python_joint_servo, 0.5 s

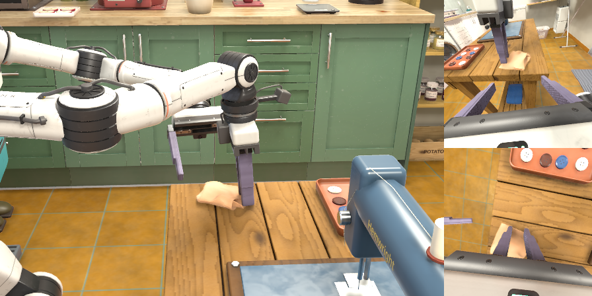R joints 88 21 -84 57 -96 89 -139, 624 -169 816, 9 2 -100, -9 -100 -3, 33. L joints 67 25 -72 65 123 -56 -71, 577 -33 809, 3 -87 -50, -100 -3 -1, 128. Torso joints 239. Camera 389 -1086 1325, 18 90 -40, 98 -20 0
right.servo_j([1.539, 0.370, -1.467, 1.002, -1.681, 1.545, -2.423])
right.gripper.move(0.033)
left.servo_j([1.170, 0.438, -1.258, 1.131, 2.141, -0.974, -1.231])
left.gripper.move(0.128)
torso.move(0.239)

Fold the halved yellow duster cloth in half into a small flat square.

right.servo_j([1.535, 0.356, -1.470, 0.994, -1.685, 1.539, -2.417])
right.gripper.move(0.041)
left.servo_j([1.170, 0.437, -1.258, 1.128, 2.141, -0.975, -1.231])
